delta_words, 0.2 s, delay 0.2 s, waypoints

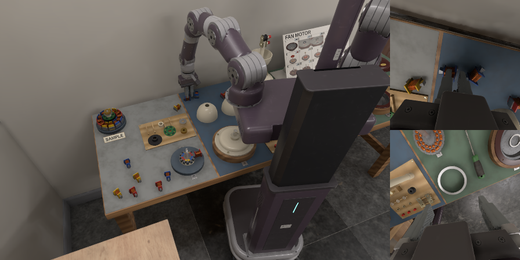R 661 720 954, 0 100 0, 100 0 8, 94. L -60 928 1131, 0 100 0, 92 0 38, 15. Base. Camera 967, -2 73 68, 100 3 0

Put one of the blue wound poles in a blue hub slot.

R right 0 L right 1 down 2 tipaway 0 close 15 B500500500
